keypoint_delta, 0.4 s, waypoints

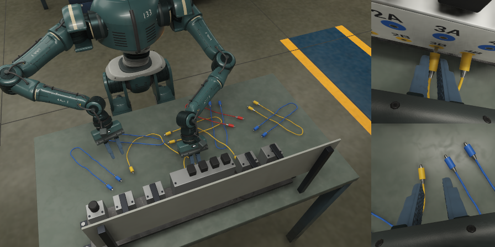R -274 953 613, 27 87 -42, -85 0 -53, 28. L 41 1002 578, 19 86 -47, -94 2 -35, 13. Base. Camera 1056, 0 78 62, 100 0 0

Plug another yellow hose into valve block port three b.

R522533512506501508510501502 L507500484511500503488500494 B500500500
